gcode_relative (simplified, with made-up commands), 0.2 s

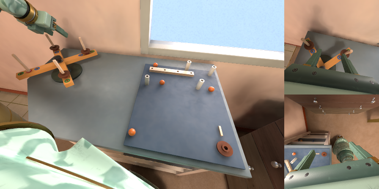R 389 -362 258, 0 0 -100, -84 -54 0, 110. L 449 657 196, 57 26 -78, 35 -93 -5, 64. Base. Head 30 52. Camera 171 38 433, 53 31 -79, 50 -87 0

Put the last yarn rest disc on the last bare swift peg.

T2 G91 G1 X-0.3 Y-48.2 Z-7.4 A0.6 B1.0 C-6.6 S64.4
